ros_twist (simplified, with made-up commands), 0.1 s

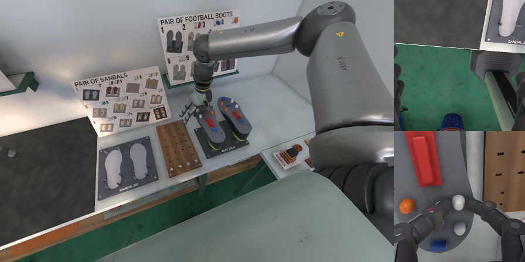R 570 -216 147, 1 3 -100, 1 100 3, 13, tips 0 -17 145, 23 84 142, 0 14 147, -23 89 140. L 453 425 333, 0 0 -100, 0 -100 0, 126, tips 0 76 145, 23 -74 147, 0 -74 147, -23 -74 147. Base. Head -21 53. Camera 124 -26 660, 56 -22 -80, -36 -93 0

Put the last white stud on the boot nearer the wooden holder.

right_twist: {linear: {x: 0.000, y: 0.000, z: 0.000}, angular: {x: 0.00, y: 0.00, z: 0.00}}
right_gripper: {position: 0.021}
right_thumb: {thumb_x: 0.000, thumb_y: -0.023, thumb_z: 0.000}
right_index: {index_x: 0.000, index_y: 0.000, index_z: 0.000}
right_middle: {middle_x: 0.000, middle_y: 0.012, middle_z: 0.000}
right_ring: {ring_x: 0.000, ring_y: 0.000, ring_z: 0.000}
left_twist: {linear: {x: 0.000, y: 0.000, z: 0.000}, angular: {x: 0.00, y: 0.00, z: 0.00}}
left_gripper: {position: 0.126}
left_thumb: {thumb_x: 0.000, thumb_y: 0.000, thumb_z: 0.000}
left_index: {index_x: 0.000, index_y: 0.000, index_z: 0.000}
left_middle: {middle_x: 0.000, middle_y: 0.000, middle_z: 0.000}
left_ring: {ring_x: 0.000, ring_y: 0.000, ring_z: 0.000}
cmd_vel: {linear: {x: 0.000, y: 0.000}, angular: {z: 0.00}}
head: {pan: 0.00, tilt: 0.00}
